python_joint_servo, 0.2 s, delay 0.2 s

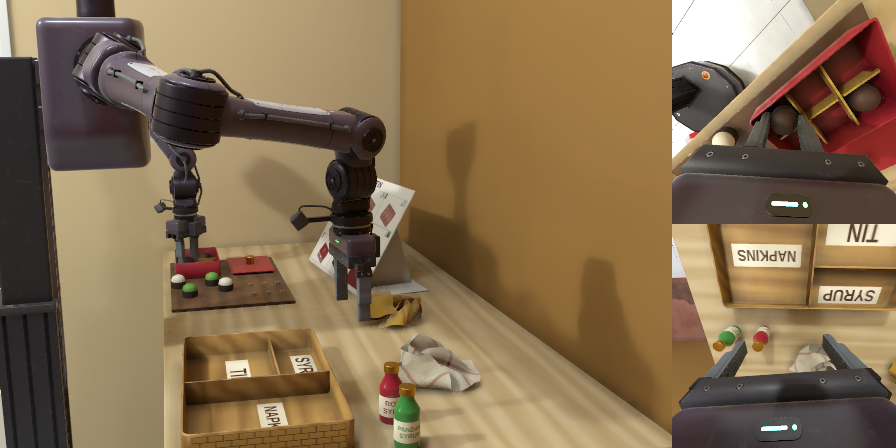R joints 56 72 -67 96 -81 -11 111, 430 -401 187, 0 0 -100, 0 100 0, 110. L joints 68 93 -120 96 -38 -3 42, 249 522 51, 0 0 -100, 76 65 0, 38. Torso joints 851. Base. Camera 58 -1581 573, 28 94 -20, 96 -28 -1
right.servo_j([0.972, 1.258, -1.166, 1.677, -1.418, -0.196, 1.939])
right.gripper.move(0.110)
left.servo_j([1.194, 1.615, -2.103, 1.672, -0.659, -0.061, 0.731])
left.gripper.move(0.038)
torso.move(0.851)
base.move(0.000, 0.000, 0.000)

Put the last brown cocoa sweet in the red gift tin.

left.servo_j([1.193, 1.613, -2.103, 1.672, -0.659, -0.061, 0.733])
left.gripper.move(0.053)
